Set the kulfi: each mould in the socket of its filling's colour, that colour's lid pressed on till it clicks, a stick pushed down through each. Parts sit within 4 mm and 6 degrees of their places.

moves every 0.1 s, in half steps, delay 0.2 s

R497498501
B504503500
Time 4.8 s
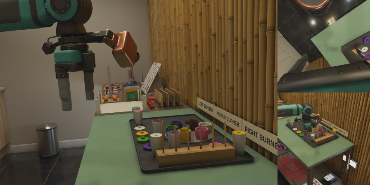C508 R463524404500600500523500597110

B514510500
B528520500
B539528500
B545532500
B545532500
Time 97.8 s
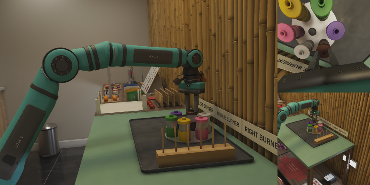C508 R556563530500600500427500569030

R495464488
R498436460
R498418427500500500496
R500420392
R500434367
R500456350
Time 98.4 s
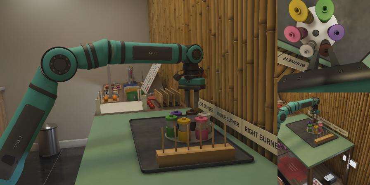C508 R556556526500600500427500569027

R501468341
R500476339
R501478337
R500480339
R500482339
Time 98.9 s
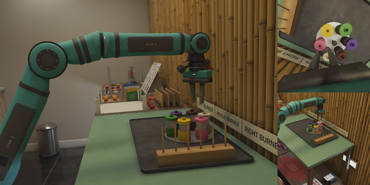C508 R557547499500600500427500569027

R502486340
R501490341
R500500355
R500512375
R499520409
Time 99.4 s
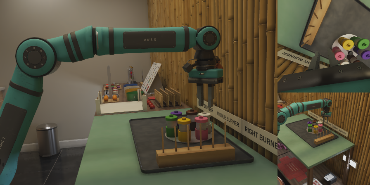C508 R557545469500600500427500568027

R499524444
R498518471
hold
hold
hold
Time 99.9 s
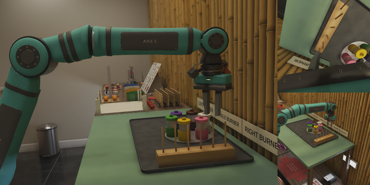C508 R558548452499600500427500568027

hold
R498506499
R498518499
R498536499
R498552499
R498556499
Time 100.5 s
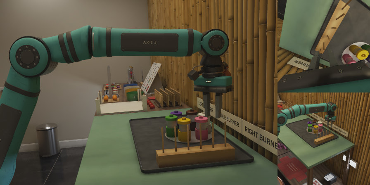C508 R558550451500600500427500569027

R498552499
R498538499
R498526499
R498514499
hold
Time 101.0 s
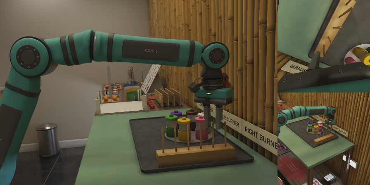C508 R558560451499600500427500569027

hold
R497498498501500498473
hold
hold
hold
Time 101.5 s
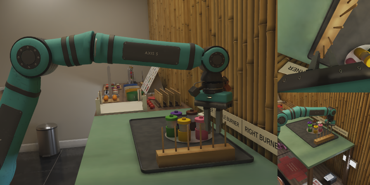C508 R558562451500600500427500569017

R498494499
R498482499
R498464499
R498430499
R498400503
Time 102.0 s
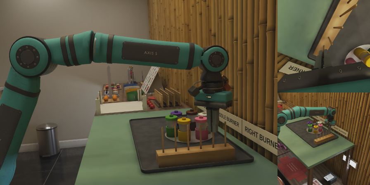C508 R558561451500600500427500569004

R498378520
R496374544
R496390576
R493412604
R495440626
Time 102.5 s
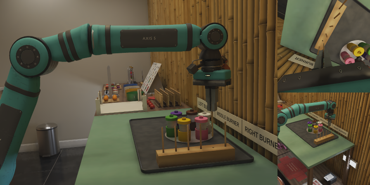C508 R558545454500600500427500569004

R495460638
R494474644
R493480646
R492484647
R492484647
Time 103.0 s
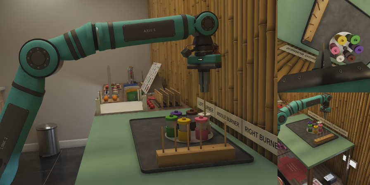C508 R557533479500600499427500569004

R495488647
R495488647
R494492644
R493498641
R495506626
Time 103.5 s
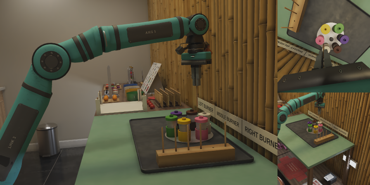C508 R557530507500600499427501569004

R493516604
R496522571
R496522544
R497516521
hold
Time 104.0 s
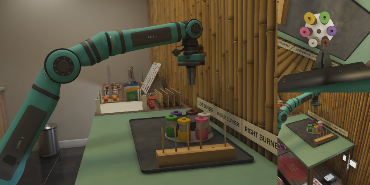C508 R556532527500600499427500569004

hold
hold
hold
R497506498
R497516498
R497528498
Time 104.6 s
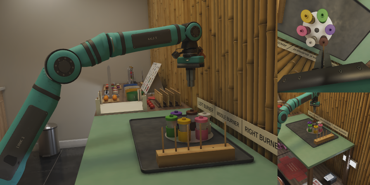C508 R556535530500600500427500569004

R498538499
R498544499
R498552499
R497562498
R498574499
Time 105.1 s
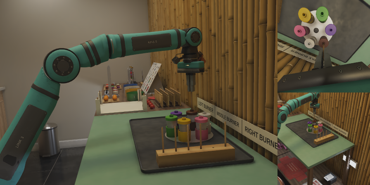C508 R556541530500600500427500569004

R498578499
R498572499
R497558498
R497540498
R497524498
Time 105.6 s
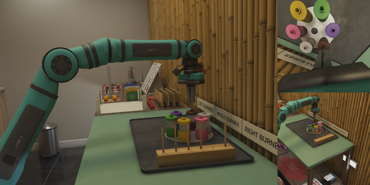C508 R556554530500600500427500569004

hold
hold
hold
R498504499
R498500499499500502523
hold
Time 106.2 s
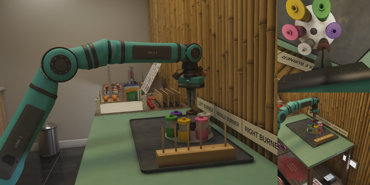C508 R556557530501600500427500569004

hold
R497490498
R497490498
R497480494
R493468484
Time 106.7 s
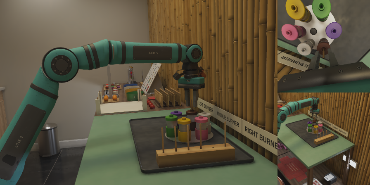C508 R556557530500600499427500569027

R482452455
R469444425
R459448394
R452462374
R449474363
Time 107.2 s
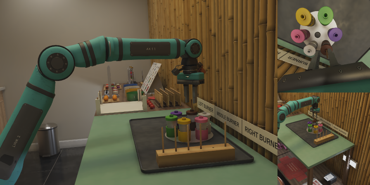C508 R555552525500600500427500569027

R447484359
R445488358
R446490356
R446492356
R446492356
